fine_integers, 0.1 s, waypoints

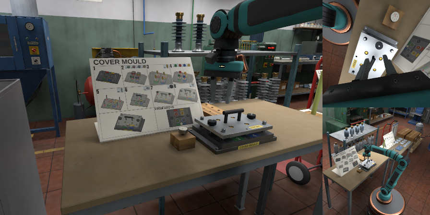R 460 -117 149, -1 0 -100, 92 38 -1, 38. Base. Camera 81 434 315, 75 -60 -30, -62 -78 1
45959,-11664,14855,-17448,-26070,79,3819,0,0,0

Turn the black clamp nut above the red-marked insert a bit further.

46036,-10358,12434,-14655,-27733,-38,3819,9,-39,6
